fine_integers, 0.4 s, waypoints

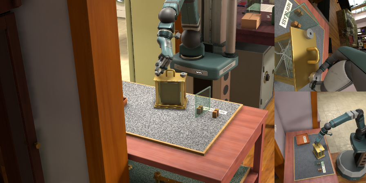R 628 190 168, 33 -34 -88, 57 82 -11, 8, tips 16 31 124, 16 63 125, 7 45 63. Base. Camera 2008 1218 897, -69 -58 -43, -62 78 -5
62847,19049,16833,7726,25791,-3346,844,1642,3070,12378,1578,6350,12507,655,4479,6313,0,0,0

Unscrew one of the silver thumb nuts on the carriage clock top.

62949,19101,16553,9491,26303,-3189,1058,1632,2830,12401,1562,6553,12525,655,4484,6308,5,0,2
